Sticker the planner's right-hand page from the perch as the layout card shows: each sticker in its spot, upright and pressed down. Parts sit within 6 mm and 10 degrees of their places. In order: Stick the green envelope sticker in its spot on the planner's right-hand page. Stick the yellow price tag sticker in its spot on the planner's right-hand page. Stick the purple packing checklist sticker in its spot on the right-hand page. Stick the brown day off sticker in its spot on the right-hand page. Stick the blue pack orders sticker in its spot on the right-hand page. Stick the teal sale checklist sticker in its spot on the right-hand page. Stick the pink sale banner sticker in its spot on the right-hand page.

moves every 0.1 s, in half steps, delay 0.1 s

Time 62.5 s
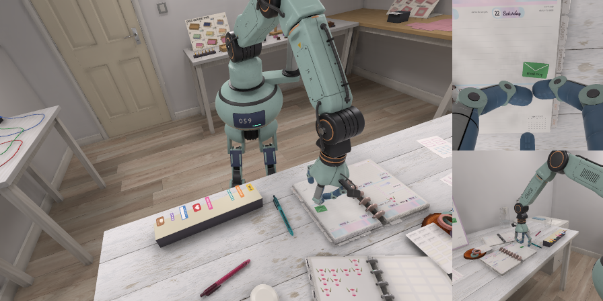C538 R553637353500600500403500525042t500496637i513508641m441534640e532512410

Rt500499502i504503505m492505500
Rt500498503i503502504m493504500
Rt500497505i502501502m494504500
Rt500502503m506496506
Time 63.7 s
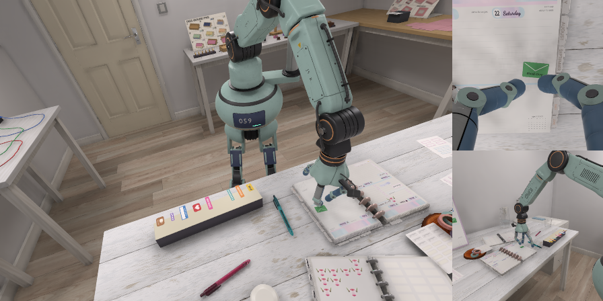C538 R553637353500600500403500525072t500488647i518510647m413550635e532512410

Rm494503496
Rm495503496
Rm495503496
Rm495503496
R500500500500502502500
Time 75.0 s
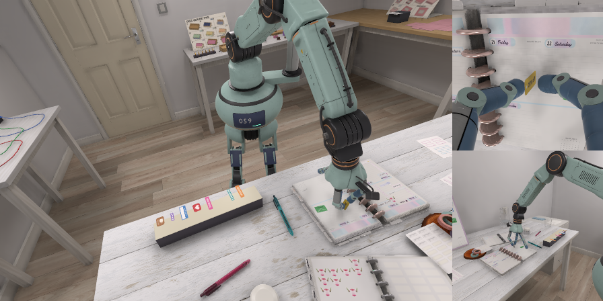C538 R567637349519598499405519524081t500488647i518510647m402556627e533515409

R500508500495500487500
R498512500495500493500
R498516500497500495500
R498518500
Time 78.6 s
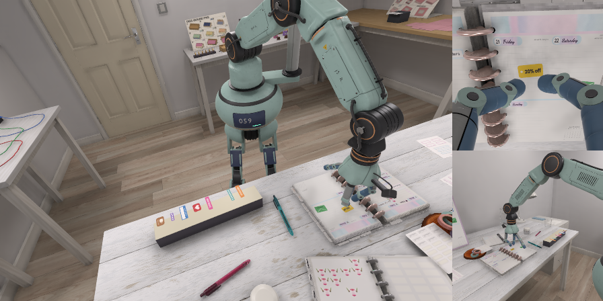C538 R571636350499600500403499525081t500488647i518510647m402556627e541518410

R493508494498502508500
R486518491495504515500
R484524490493506521500
R484522490491506523500
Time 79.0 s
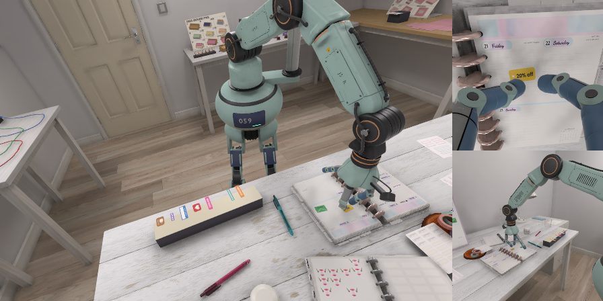C538 R569639349492600498404493527081t500488647i518510647m402556627e543520410

R487524493492504517500
R494522499496502509500
R505516503
R513508505
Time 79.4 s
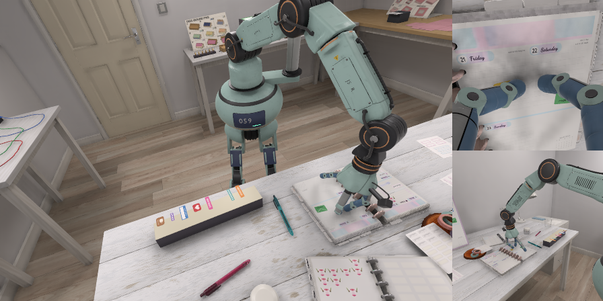C538 R567643348482598495406484530080t500490646i518510647m402556627e546525409

R519508508t500496501
R521506509t500492503
R513504507t500487505
R505504503t500483507
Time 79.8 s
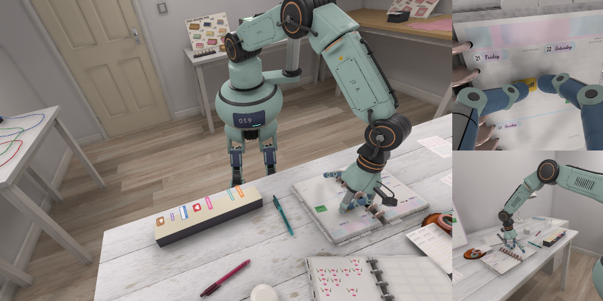C538 R570644349481598494406484530079t500492644i518510647m402556627e548526410

Rt500481508
Rt500480508
R502504500t500480508
R498484500500496500500
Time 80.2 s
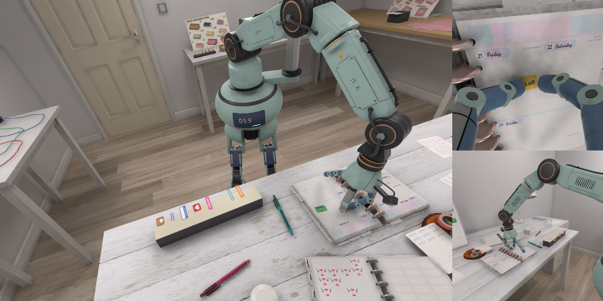C538 R570643349481598494406484530081t500488647i518510647m402556627e548525410

R491460502498490500500t500485505
R469438503492478500500t500500499
R446426504487464503500t500512495
R423430506487454503500t500513495
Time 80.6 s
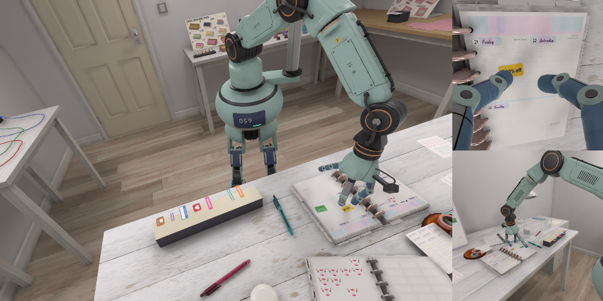C538 R565633349482598488403485519089t500476652i518510647m402556627e545517413

R409446505487452503500t500510496
R397464504489456506500
R388476506489458506500
R382488507491460504500
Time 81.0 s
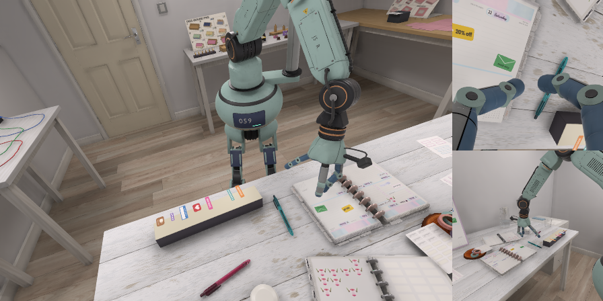C538 R545622350486595473403482487081t500488647i518510647m402556627e533499420

R380496506493462505500
R380500506491464504500
R380500506491466504500
R392500505491472504500
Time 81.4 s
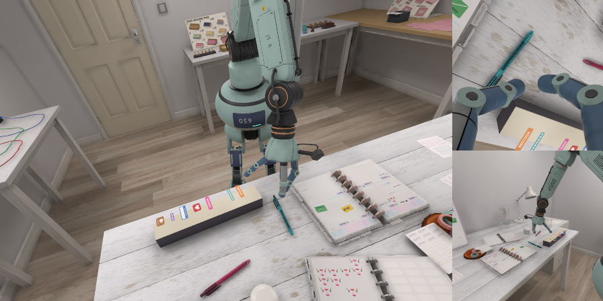C538 R519621351493592463411477460081t500488647i518510647m402556627e518492423

R413500503491480502500
R438500501496486501500
R469500499498492502500
hold
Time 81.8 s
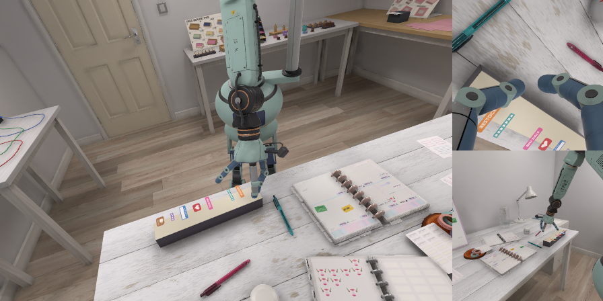C538 R502621352497591458418474449081t500488647i518510647m402556627e506490424

hold
R475500501498494500500
R444500502496486501500
R413500503492480500500
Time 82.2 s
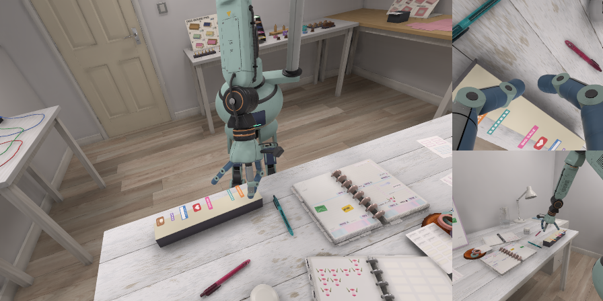C538 R498621352499590457420473446081t500488647i518510647m402556627e504490424

R397500504488476499500
R389500504485474501500
R385500503485472505500
R387500504482472506500
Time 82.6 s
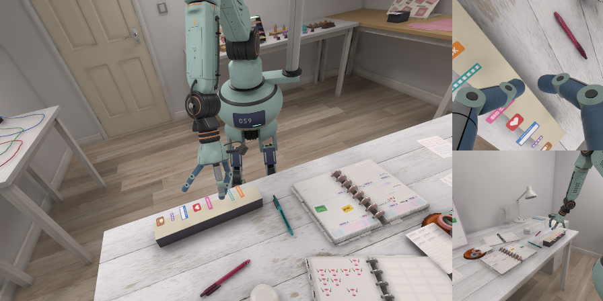C538 R475621353507586449432467435081t500488647i518510647m402556627e491492425

R389502504480472506500
R393508503480472506500
R397516504480472506500
R405526504480470508500
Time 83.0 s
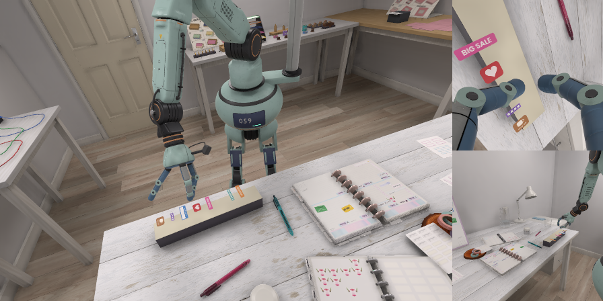C538 R452622354515579440449454427081t500488647i518510647m402556627e474497426

R416532502480472508500
R436532502484478507500
R459526501489484506500
R480516500
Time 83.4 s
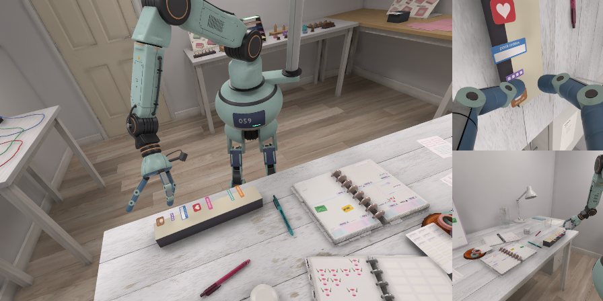C538 R435628354524572434466443425081t500488647i518510647m402556627e458510427

hold
hold
hold
R499520504500500500500
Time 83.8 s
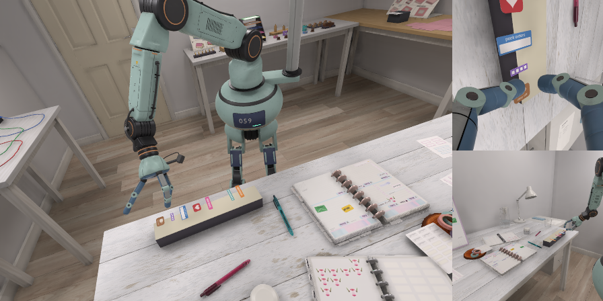C538 R434630354524571434468441426081t500488647i518510647m402556627e456513427

R500542508500498500500
R499546504
R500538498
R504522493
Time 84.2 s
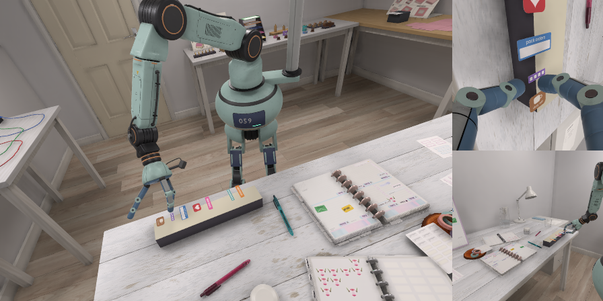C538 R434638355525571434469441425081t500488647i518510647m402556627e453518425

R505510487
R507504485
R505498487
R502492492
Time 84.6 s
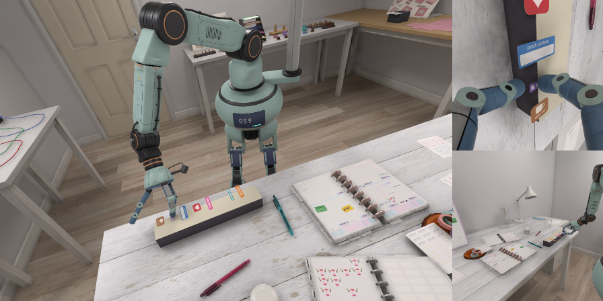C538 R435640353525571434469441425081t500488647i518510647m402556627e454521423

R501486496
R500482498
R500478498
R500472498
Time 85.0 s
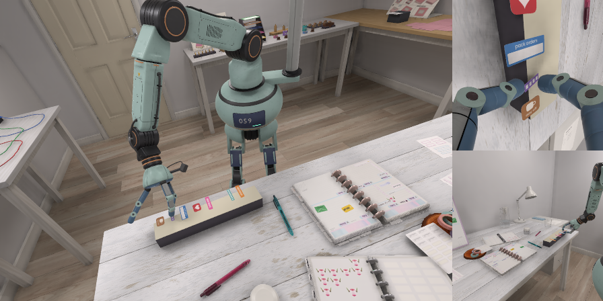C538 R435637352525571434469441425081t500488647i518510647m402556627e455519423

R502470500
R502480500
hold
hold
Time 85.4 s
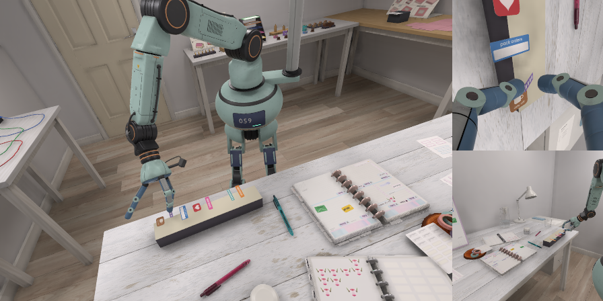C538 R436632352525571434469441425081t500488647i518510647m402556627e456515425

hold
hold
R516486500504506501500
R539470498508514502500
R571460495511520505500
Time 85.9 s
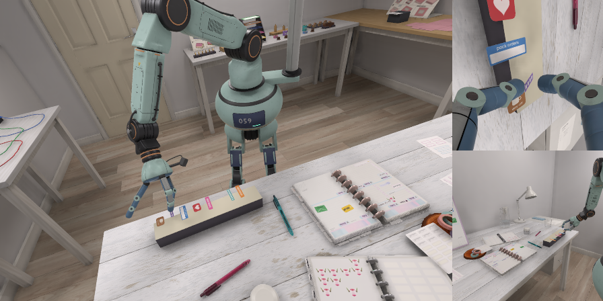C538 R438630351522572434466442425081t500488647i518510647m402556627e458513425

R595460496515526505500
R611466496520526504500
R618476495520524502500
R620486494520524502500
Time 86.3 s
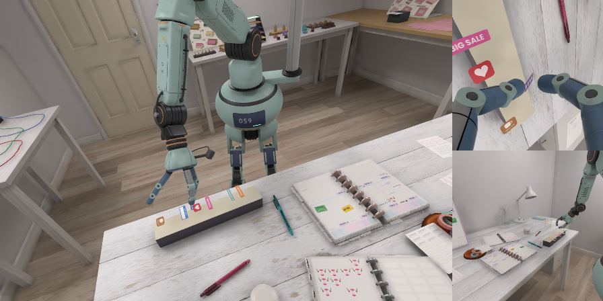C538 R459622350508580440454450427081t500488647i518510647m402556627e475499425

R620496494520524502500
R622500494518522502500
R624500495518522500500
R622500494516522500500
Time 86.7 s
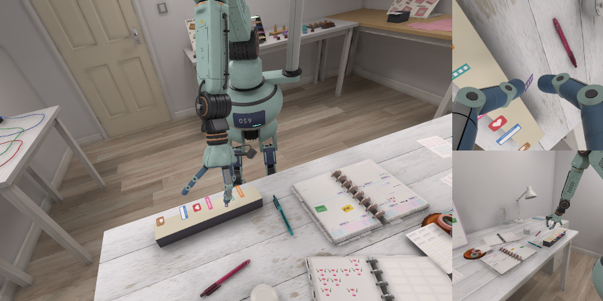C538 R485621349498587451442459430081t500488647i518510647m402556627e495492424

R620500494516522500500
R622502494517522498500
R624502495517520498500
R622502494519514498500
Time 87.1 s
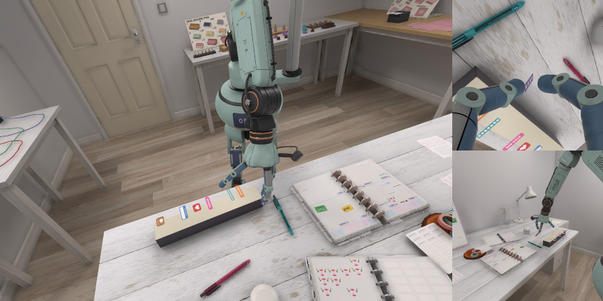C538 R511621347491593464430468436081t500488647i518510647m402556627e511492422

R621502492519508498500
R617508491521498498500
R610514493525486499500
R592520494525472499500
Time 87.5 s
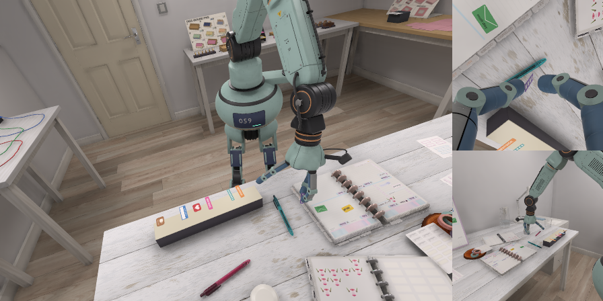C538 R537622346490597479428478434081t500488647i518510647m402556627e524498419

R575526494523464499500
R557528494521460498500
R548530494519458496500
R538530496516460493500
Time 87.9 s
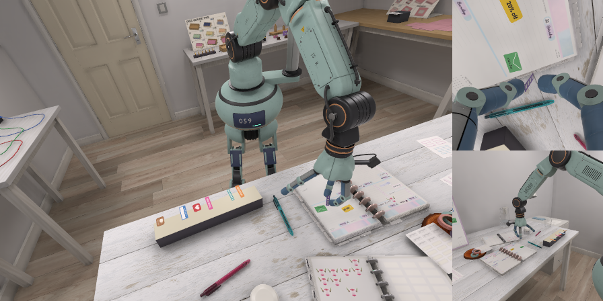C538 R553628346494600494449491415081t500488647i518510647m402556627e532508413

R531530497513462495500
R523526497511470496500
R517520498507480495500
R508510500503490497500
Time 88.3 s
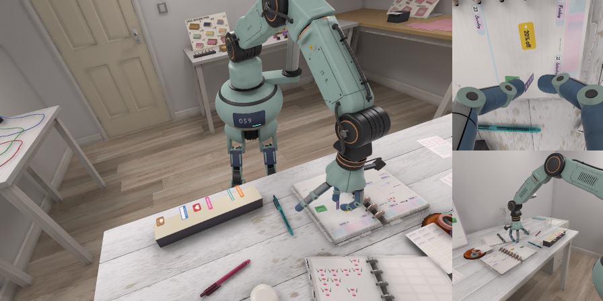C538 R559634345498600502472502404081t500488647i518510647m402556627e535518409

R502504500
hold
hold
R498504500509500498500
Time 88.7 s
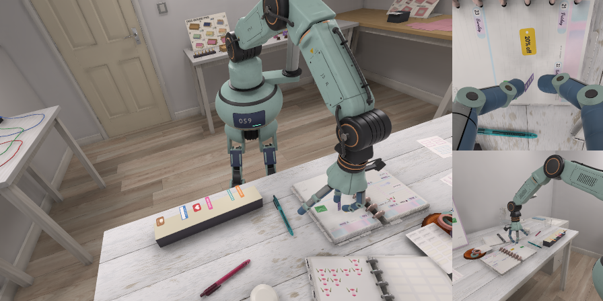C538 R560635345499600503474502403081t500488647i518510647m402556627e536519408

R498510500515500497500
R498512498519500496500
R500512498519500496500
R498514500517500496500
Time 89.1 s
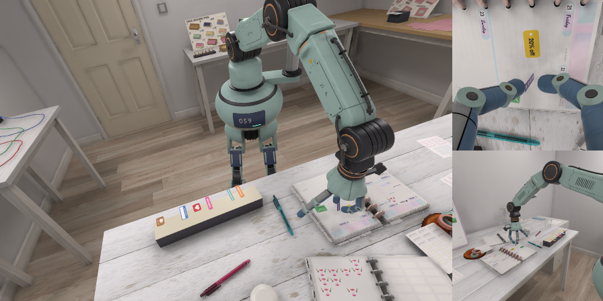C538 R560637345501599514475514404081t500488647i518510647m402556627e535525405

R498516500513498495500
R500516498507498495500
R500516498
R500516498
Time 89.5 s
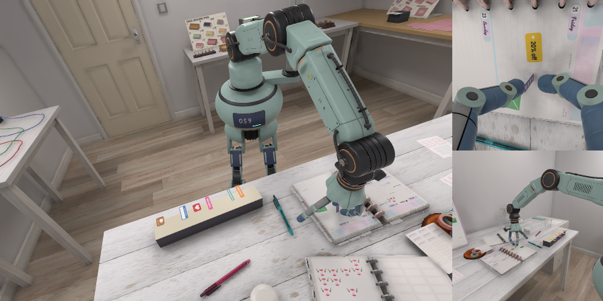C538 R560640345504597522476522406081t500488647i518510647m402556627e535533402

R500518498
R500510500496502499500
R500504502493502496500
R500502502491502496500
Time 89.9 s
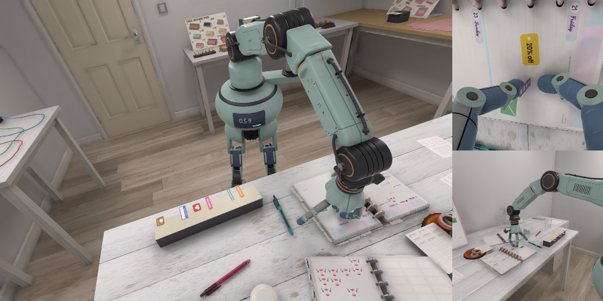C538 R560643345504598521476521405081t500488647i518510647m402556627e535535402

R500502500491500496500i501501499
R500502500492500498500
R498502500492502498500
R500502502492502498500
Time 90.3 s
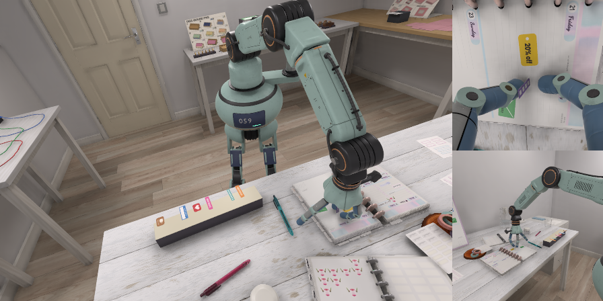C538 R560643345507599514475515404081t500488647i518511646m402556627e534530403

R500500502491500496500i500500501
R500500500493500496500
R500502500492502498500
R500502500
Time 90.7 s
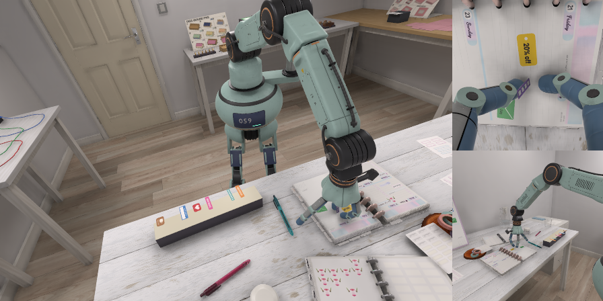C538 R560643345509599508475510404081t500488647i518510647m402556627e533527404

Ri499500500
hold
Ri499501500
R500498502
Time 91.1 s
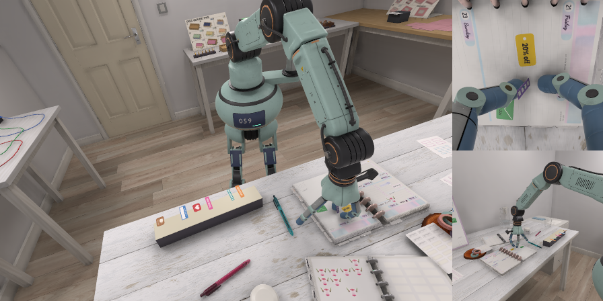C538 R560643345509599506475509404081t500488647i518510647m402556627e533525404

R499486506504500501500
R497474512505498505500
R497474516498500510500i501500500
R496478518489500512500
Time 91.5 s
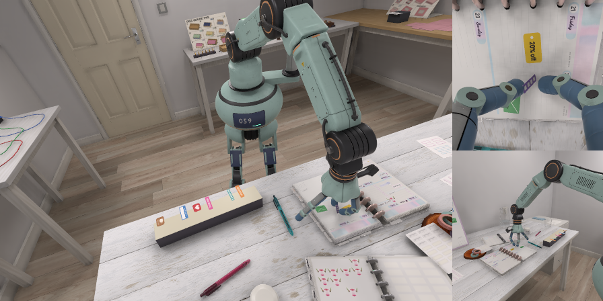C538 R560640347507599508475510404081t500488647i517511647m402556627e533523405

R497484516488500510500i501499500
R499488512490500506500
R499492506495500505500
hold
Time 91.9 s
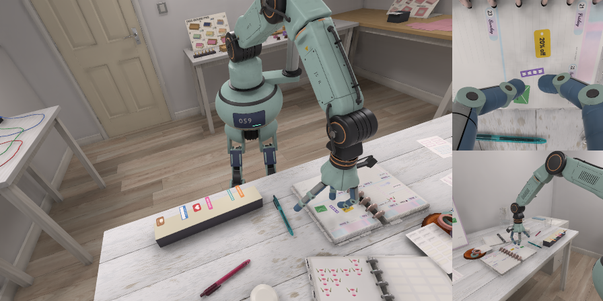C538 R559637350501600500474500403081t500488647i518510647m402556627e535516409

hold
R504504499506508501500
R506508501510518502500
R508512502514520501500
